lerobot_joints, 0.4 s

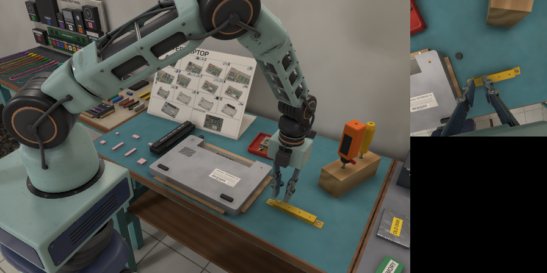R joints 59 56 23 95 -33 37 -12, 417 -349 51, 0 1 -100, -11 -99 -1, 23. Torso joints 445. Base. Camera -277 -503 709, 72 41 -56, 49 -87 -2
{"j1.pos": 59.4, "j2.pos": 55.8, "j3.pos": 23.5, "j4.pos": 95.0, "j5.pos": -32.8, "j6.pos": 36.5, "j7.pos": -11.7, "grip.pos": 16, "t1.pos": 444.7, "forward.pos": 0.0, "left.pos": 0.0, "turn_left.pos": 0.0}

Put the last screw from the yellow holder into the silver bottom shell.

{"j1.pos": 59.0, "j2.pos": 57.5, "j3.pos": 22.6, "j4.pos": 94.6, "j5.pos": -33.3, "j6.pos": 34.8, "j7.pos": -11.6, "grip.pos": 16, "t1.pos": 444.7, "forward.pos": 0.0, "left.pos": -0.1, "turn_left.pos": 0.0}
